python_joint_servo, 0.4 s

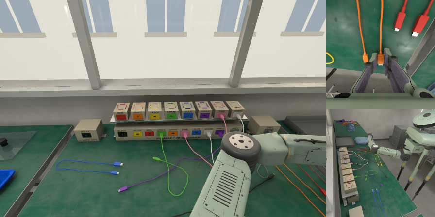R joints 12 90 85 74 -96 -92 67, 594 -483 25, -14 -7 -99, 44 -90 0, 16. Torso joints 598. Base. Camera 243 22 568, 82 21 -54, 25 -97 0
arm.servo_j([0.211, 1.564, 1.476, 1.300, -1.684, -1.597, 1.170])
arm.gripper.move(0.016)
torso.move(0.598)
base.move(0.000, 0.000, 0.000)

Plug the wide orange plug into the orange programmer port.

arm.servo_j([0.059, 1.645, 1.406, 1.451, -1.753, -1.651, 0.956])
arm.gripper.move(0.000)
torso.move(0.597)
